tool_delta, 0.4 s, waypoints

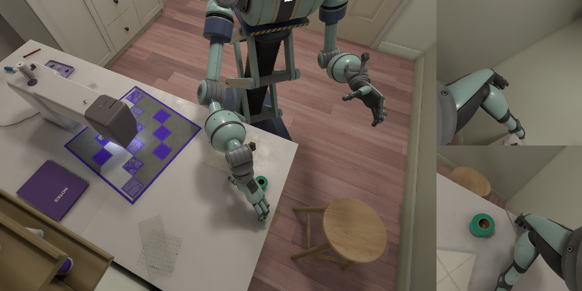R 98 780 201, -22 98 -2, 69 14 -71, 96, tips 15 -37 106, 21 130 107, 3 130 108, -12 130 105. L 469 579 441, -70 -13 -70, -71 2 70, 96, tips 15 12 123, 21 -106 124, 4 -106 125, -13 -107 122. Camera 794, 0 89 46, 100 0 0

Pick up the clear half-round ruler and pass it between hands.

R497502503500500493500t499501500i500500500m502498502r500500500 L499500501
